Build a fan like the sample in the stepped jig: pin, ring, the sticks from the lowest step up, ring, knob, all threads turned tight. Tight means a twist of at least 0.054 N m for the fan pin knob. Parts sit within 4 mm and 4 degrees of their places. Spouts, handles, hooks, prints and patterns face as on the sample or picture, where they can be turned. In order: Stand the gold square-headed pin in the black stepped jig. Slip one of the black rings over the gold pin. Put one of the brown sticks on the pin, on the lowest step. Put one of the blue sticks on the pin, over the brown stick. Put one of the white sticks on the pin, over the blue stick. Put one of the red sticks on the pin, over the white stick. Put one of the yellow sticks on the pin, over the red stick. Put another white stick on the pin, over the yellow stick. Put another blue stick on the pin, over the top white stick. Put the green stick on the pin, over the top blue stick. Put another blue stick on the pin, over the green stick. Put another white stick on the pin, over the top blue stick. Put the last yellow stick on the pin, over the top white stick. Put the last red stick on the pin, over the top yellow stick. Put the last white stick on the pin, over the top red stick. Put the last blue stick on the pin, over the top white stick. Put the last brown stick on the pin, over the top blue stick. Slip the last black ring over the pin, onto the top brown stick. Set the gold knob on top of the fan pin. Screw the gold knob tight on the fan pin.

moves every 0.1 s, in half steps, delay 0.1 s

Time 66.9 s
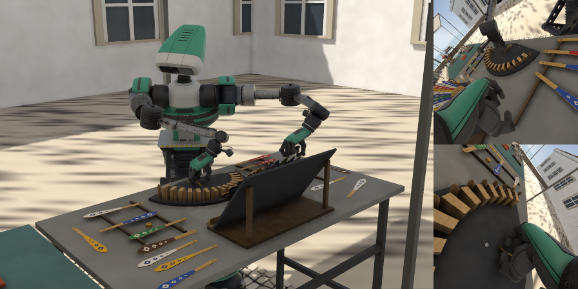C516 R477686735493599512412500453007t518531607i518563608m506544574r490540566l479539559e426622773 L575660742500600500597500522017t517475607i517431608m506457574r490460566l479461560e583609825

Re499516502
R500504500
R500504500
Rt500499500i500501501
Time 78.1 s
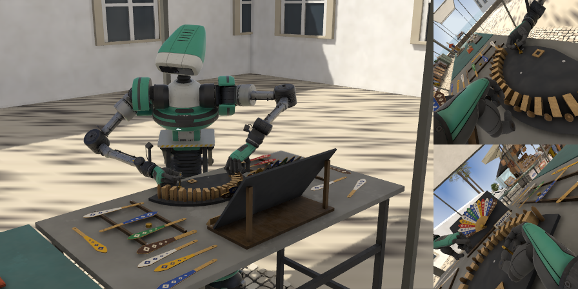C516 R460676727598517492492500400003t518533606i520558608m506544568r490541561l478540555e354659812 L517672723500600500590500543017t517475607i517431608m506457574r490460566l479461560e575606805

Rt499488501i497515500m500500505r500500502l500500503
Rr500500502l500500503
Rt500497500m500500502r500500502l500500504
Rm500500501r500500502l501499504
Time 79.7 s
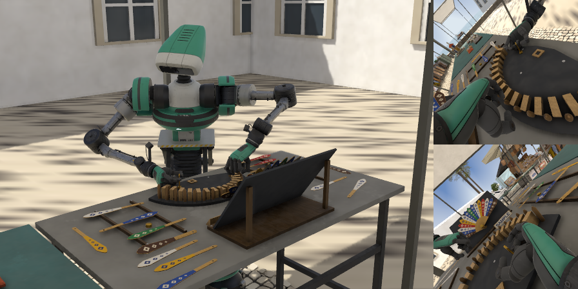C516 R460676727598517492492500400022t517521606i517573608m506544574r490540566l479538561e353659812 L517672723500600500590500543017t517475607i517431608m506457574r490460566l479461560e575606805

R478482502
R478480502l500501499
R478476502
R480474501
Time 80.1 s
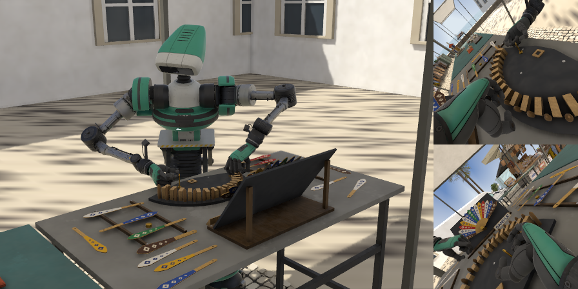C516 R455672728598517492491500400022t517521606i517573608m506544574r490540566l478539560e349655813 L517672723500600500590500543017t517475607i517431608m506457574r490460566l479461560e575606805

R484464502
R490452503
R494444502
R498442501
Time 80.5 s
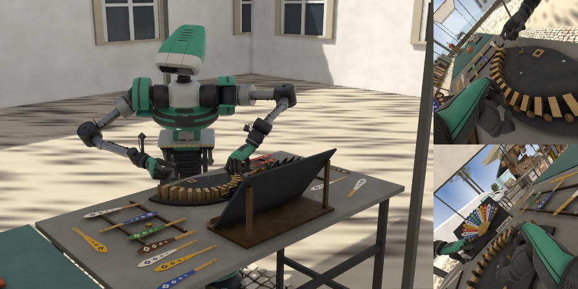C516 R453663728598517491491500400022t517521606i517573608m506544574r490540566l478539560e345648812 L517672723500600500590500543017t517475607i517431608m506457574r490460566l479461560e575606805

R500450500501498502500
R500464500
R498482501
R501494502
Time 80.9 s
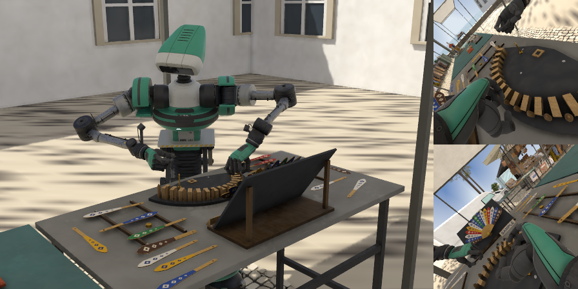C516 R453655728598518492492500400022t517521606i517573608m506544574r490540566l478539560e343642810 L517672723500600500590500543017t517475607i517431608m506457574r490460566l479461560e575606805

hold
hold
R504502499500490508500t500506500i500495500
R505504496500480516500t501510500
R502502493497476519500t500505500i500495500
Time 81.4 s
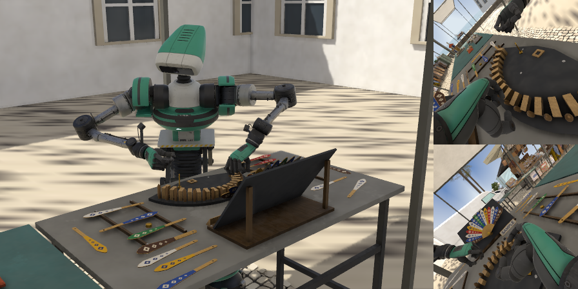C516 R453655728598521497497500400018t517524606i517570608m506544574r490540566l478539560e342635805 L517672723500600500590500543017t517475607i517431608m506457574r490460566l479461560e575606805

R501504496498476521500t500501500i501495500
R501504496498476521500i501495500
R501504496498476523500t501500500
R503506495496474524500t500503500e530412459
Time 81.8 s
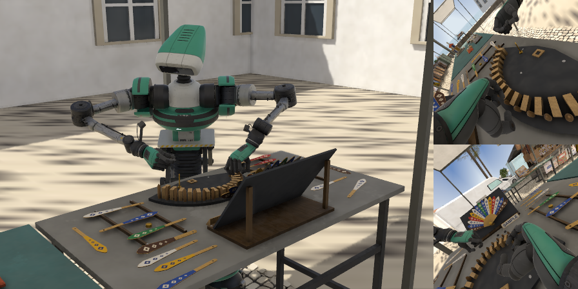C516 R454656728593534513514499401012t517527607i518564608m506544574r490540566l478539560e344615796 L517672723500600500590500543017t517475607i517431608m506457574r490460566l479461560e575606805

R507508494491460534500t500501500e547408452
R509512494485448543500t500502499i500496498m500500499r500500499l500500499e570402444
R511512493478440549500t500501500i500499500m500500501r499500500l501500500
R513510494474438549500t500502499i500498499m499500500r500500499l500500499
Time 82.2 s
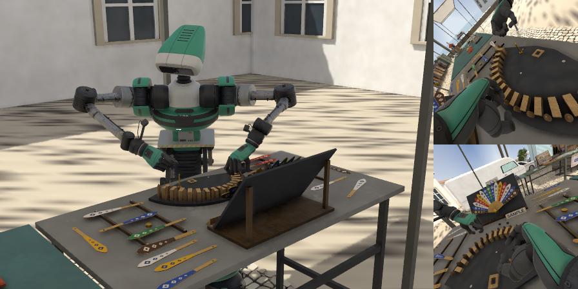C516 R455659727574557534542499409008t517530606i518561607m506544573r490540566l478539559e357597786 L517672723500600500590500543017t517475607i517431608m506457574r490460566l479461560e575606805

R514512496468438544500t500501500i500501500m500500501r500500501l500500501
R514512498463438539500i500501500
R513512501458438534500
R513512503454438529500
